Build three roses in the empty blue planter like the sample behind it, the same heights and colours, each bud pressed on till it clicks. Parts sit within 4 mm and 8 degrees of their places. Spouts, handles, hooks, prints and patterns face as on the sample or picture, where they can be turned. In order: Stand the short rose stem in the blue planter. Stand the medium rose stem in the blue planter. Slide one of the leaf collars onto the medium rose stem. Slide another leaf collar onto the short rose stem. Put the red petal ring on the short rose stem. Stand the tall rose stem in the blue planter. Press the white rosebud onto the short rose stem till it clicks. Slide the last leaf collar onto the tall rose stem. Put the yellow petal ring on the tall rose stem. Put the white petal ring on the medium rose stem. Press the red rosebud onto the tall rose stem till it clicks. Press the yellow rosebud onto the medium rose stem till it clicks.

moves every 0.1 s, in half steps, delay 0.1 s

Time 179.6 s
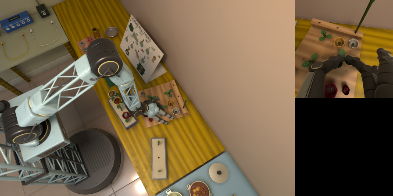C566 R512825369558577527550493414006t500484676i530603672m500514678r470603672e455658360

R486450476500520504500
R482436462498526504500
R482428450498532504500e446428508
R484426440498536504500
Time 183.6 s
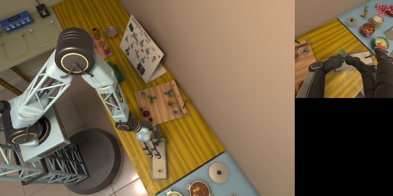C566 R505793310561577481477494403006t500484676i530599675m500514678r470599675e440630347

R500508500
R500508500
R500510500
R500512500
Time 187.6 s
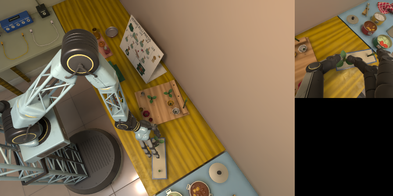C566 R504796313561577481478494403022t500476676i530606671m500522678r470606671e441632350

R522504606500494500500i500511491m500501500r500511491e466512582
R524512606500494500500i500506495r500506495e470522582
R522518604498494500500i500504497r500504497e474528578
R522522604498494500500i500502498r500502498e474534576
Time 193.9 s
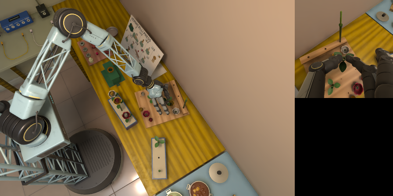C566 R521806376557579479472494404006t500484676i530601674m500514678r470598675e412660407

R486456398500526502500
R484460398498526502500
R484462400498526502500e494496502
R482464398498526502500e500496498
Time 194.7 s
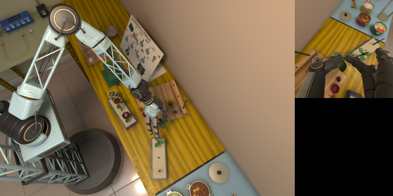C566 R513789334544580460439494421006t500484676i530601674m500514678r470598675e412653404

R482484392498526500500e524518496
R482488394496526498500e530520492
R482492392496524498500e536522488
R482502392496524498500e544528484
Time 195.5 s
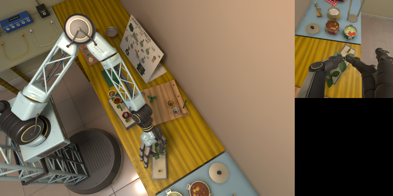C566 R506788288529577443416492446006t500484676i530601674m500514678r470598675e429659395

R492554460500506498500e550516458
R494546480e536512468
R498532492e524510480
R500518498e514504486
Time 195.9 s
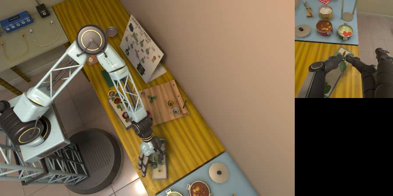C566 R504798278527576441413493451006t500484676i530601674m500514678r470598675e440663386

R500508500e506500494
Re502498496
Re500498498
Re500498498
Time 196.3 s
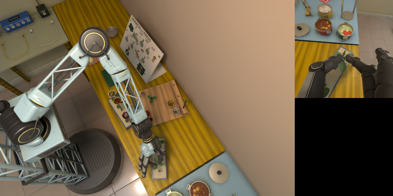C566 R504801278527576441413493451006t500484676i530601674m500514678r470598675e441664385

Re500500500
Re500500500
Re500500500
Re500500500
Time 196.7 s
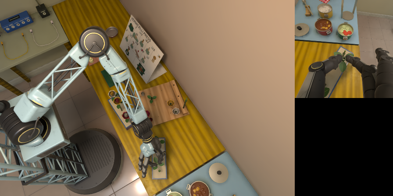C566 R504801278527576441413493451006t500484676i530601674m500514678r470598675e441664385

Re500500500
Re500500500
Re500500500
Re500500500
R500500498
R502500494
R504500490
R504500488500498500500
R502500488500496500500
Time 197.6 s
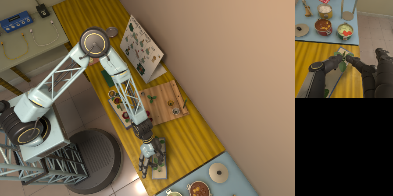C566 R504801277527576441413493451006t500484676i530601674m500514678r470598675e442663383

R502500486
R504500488500498500500
R504500492500496500500
R502500490
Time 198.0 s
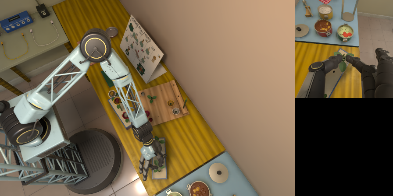C566 R505801274528576442414493449006t500484676i530601674m500514678r470598675e446659376

R502500486500496500500
R504502488
R504502490500498500500
R502502488500498498500
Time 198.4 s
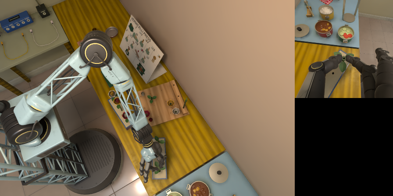C566 R506801272530576442416493447006t500484676i530601674m500514678r470598675e449654367

R502502490500496498500
R504502488
R504504490502498500500
R502506494
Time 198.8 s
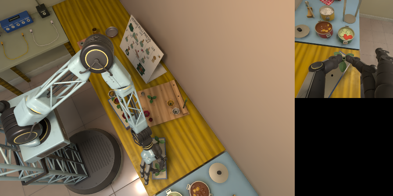C566 R507802269531576443417493445006t500484676i530601674m500514678r470598675e451651359

R500508494500498500500
R500510498
R500510500500500500500
R500508500
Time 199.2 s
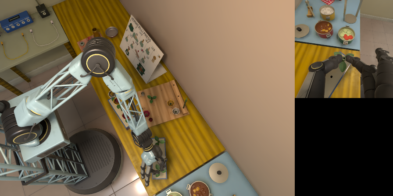C566 R507804269532576443417493444006t500484676i530601674m500514678r470598675e453651356

R500506500
R500508500
R500510500
R500510500
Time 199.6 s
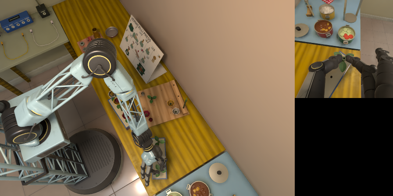C566 R507805268532576443417493445006t500484676i530601674m500514678r470598675e454652356

R500510500
R500512500
R500512500
R500512500
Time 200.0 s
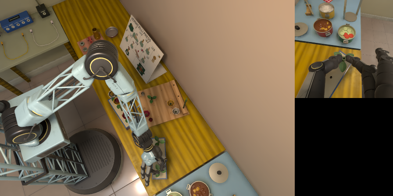C566 R507807268532576443417493445006t500484676i530601674m500514678r470598675e455654355

R500510500
R500510500
R500512500
R500512500
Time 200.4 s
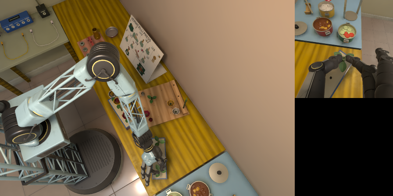C566 R507810268532576443417493445006t500484676i530601674m500514678r470598675e456655354

R500512500
R498510500
R498512500
R500512500
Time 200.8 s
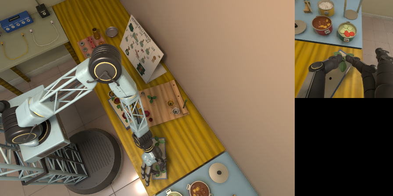C566 R507813268532576443417493445006t500484676i530601674m500514678r470598675e458658353

R500512500
R500510500t500512495i500499500m500484494r500499500
hold
R500504500i500498501r500498500
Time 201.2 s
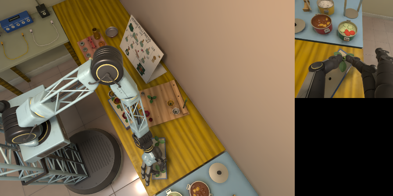C566 R507815268532576443417493445006t500484676i530600674m500514678r470598675e459659352

R500504500i500497501r500497501
R500504500
R500500500
Ri500497501m500483493
hold
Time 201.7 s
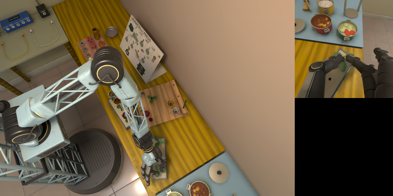C566 R507815268532576443417493445006t500485675i530595676m500515678r470594676e459659352

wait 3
R500500500t500510496m500485494
R500498500t500504499m500494498
Rt500499500m500500501
R500498500m500499500
R498492502m500500499
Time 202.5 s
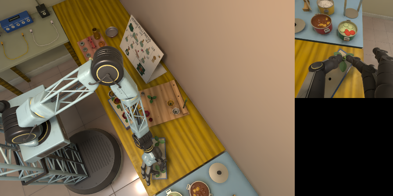C566 R507815268532576443417493445009t500484676i530594676m500516679r470594676e459659352

R498482504t500500499m500500499
R496466506t500499499m500502499
R494450510t500494500i500506497m500505500r500506497
R490430522500498502500t500489500i500518491m500509499r500516491
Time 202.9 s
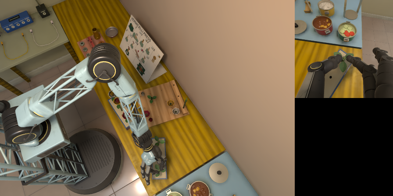C566 R506808270532576444417493444013t500481675i530596676m500518678r470595676e455654355

R486418536502494504500t500488501i500520489m500510500r500517491
R482420556504488506500t500488500i500517489m500511500r500516490
R478432572504484510500t500489500i500511492m500511500r500514490
R478454590504480512500t500488500i500509492m500511500r500512491
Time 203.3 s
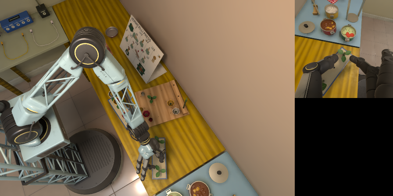C566 R503794279533578447421492439037t500469676i530616664m500529678r470614665e444643361

R476474602506476512500t500488500i500506495m500511500
R474492602506476512500t500489500i500505496m500510500r500504497
R476506600506476510500
R478518606508474510500
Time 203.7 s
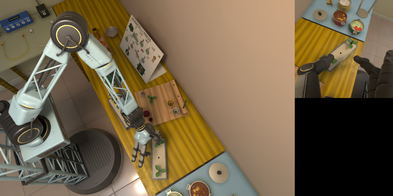C566 R498789300534583456433489426062t500456676i530623658m500542678r470624658e430635373

R478524604508474510500i500501499r500501499
R480532598508474510500
R480538600508474508500
R480544598508474508500r500502498
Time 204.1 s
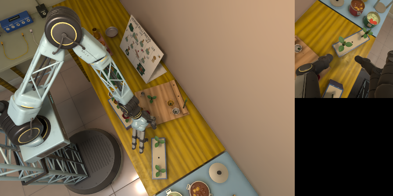C566 R492796325536588469452489413067t500454676i530625657m500544678r470623658e426631373

R480548594508474508500e520506484
R482552592508474506500
R482556592508474506500
R484560586508474506500
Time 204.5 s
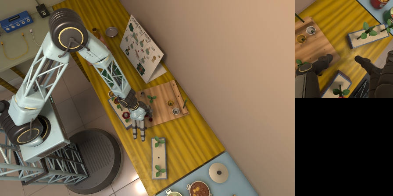C566 R488807345537591479469491405067t500454676i530625657m500544678r470623659e430634371

R484564580508474504500
R486568574508476504500
R488568564506482502500
R490562546506490502500
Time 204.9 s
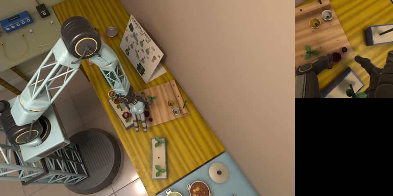C566 R485821361537592489486494401067t500454676i530625657m500544678r470623659e439644371

R494552530504494500500
R498538514
R498526506
R498512504
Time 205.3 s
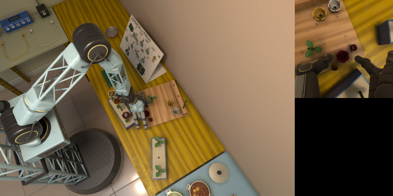C566 R485830365537593491488495401067t500454676i530625657m500544678r470623659e444650371

R500504500
hold
hold
hold
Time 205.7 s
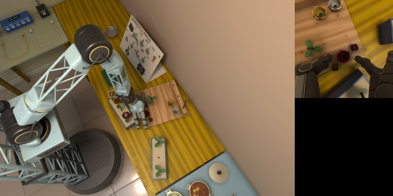C566 R484831366537593491488495401067t500454676i530625657m500544678r470623659e445652371

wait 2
R500510498t500504500m500497500r500502498
R500522498t500502500m500498500
R500536498t500505499i500497503m500493499r500500499e518532504
R500538500t500502500i500500499m500498500r500503497e520536502
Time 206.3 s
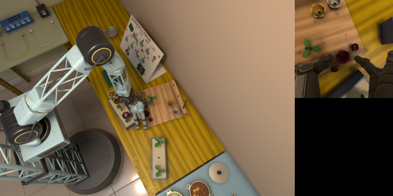C566 R484834365537593491488495401063t500456676i530625657m500542678r470622660e446654371

R500532500t500502500i500500499m500498500r500503497e516532502
R500522500t500505500i500498501m500493500r500502498
R498512500t500502500i500503497m500498500r500504496
R500504502t500505500m500496500
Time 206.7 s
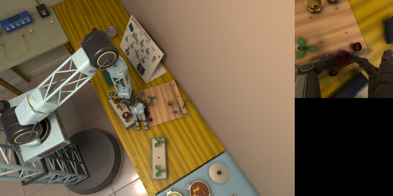C566 R484840365537593491488495401054t500459676i530618662m500536678r470619662e450661371

Rt500504500m500496500
R500500500t500505500
Rt500505500m500496500
Rt500501500m500497500
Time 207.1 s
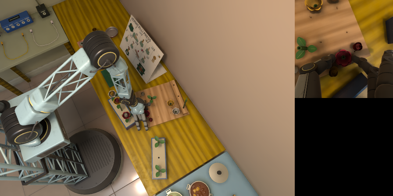C566 R484840365537593491488495401047t500464676i530620661m500534678r470619662e450661371

Rt500504499i500502498m500492498r500503497
Rt500507498i500498502m500487496r500498501
R500492500i500494505m500487497r500495504
R500482500t500509498i500493505m500487497r500495504
R500468498i500493505r500497502
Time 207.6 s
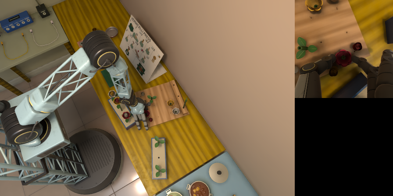C566 R485839365537593491488495401045t500464675i530616665m500532677r470612667e450661371

R500458492i500495503r500497502
R502456484i500494504
R504458476i500494504r500497502
R504470478i500494503r500497502
